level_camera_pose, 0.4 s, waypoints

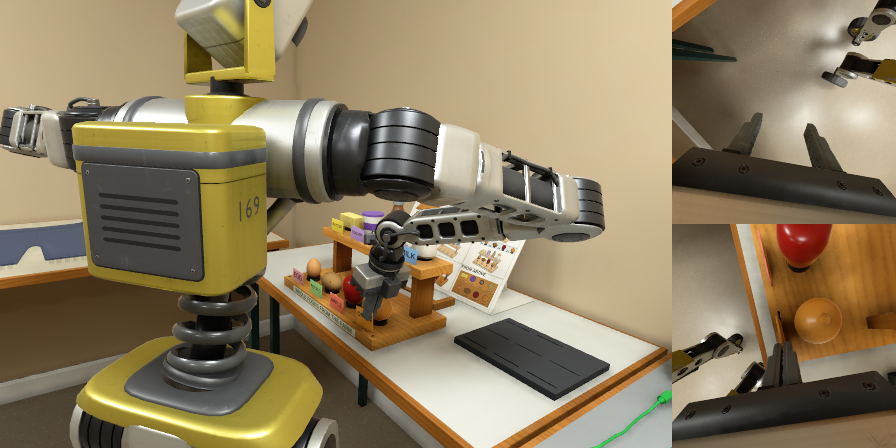R 83 390 815, -17 95 27, 85 0 53, 1. L -340 319 949, 0 100 0, -11 0 -99, 59. Base. Camera 462, 1 24 97, 100 -3 0
R521597454483595527585500553001 L415580487500600500489500401059 B500500500

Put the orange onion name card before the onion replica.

R520598455483595527585500553000
